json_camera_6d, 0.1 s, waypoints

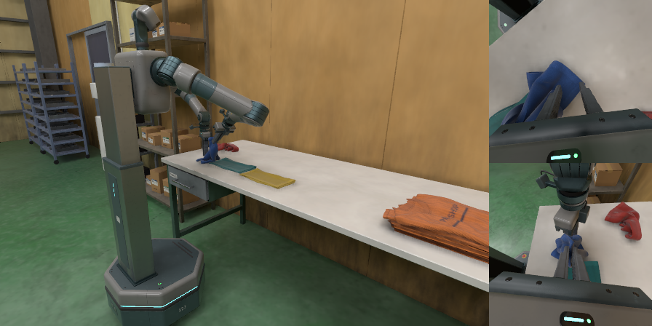R -189 -137 1830, -49 53 70, 80 -6 60, 9. L -263 -52 1949, 0 95 30, -35 -28 89, 44. Base. Camera 1356, -1 -96 -30
{"right": {"position": [-0.189, -0.137, 1.830], "rotation": [-0.360, -0.848, 0.389, 0.796, -0.062, 0.602], "gripper": 0.009}, "left": {"position": [-0.263, -0.052, 1.949], "rotation": [-0.937, 0.102, -0.334, -0.349, -0.280, 0.894], "gripper": 0.044}, "base": [0.000, 0.000, 0.000]}

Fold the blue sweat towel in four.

{"right": {"position": [-0.189, -0.138, 1.830], "rotation": [-0.361, -0.846, 0.392, 0.797, -0.061, 0.601], "gripper": 0.005}, "left": {"position": [-0.263, -0.047, 1.951], "rotation": [-0.939, 0.104, -0.329, -0.345, -0.277, 0.897], "gripper": 0.044}, "base": [0.000, 0.000, 0.000]}
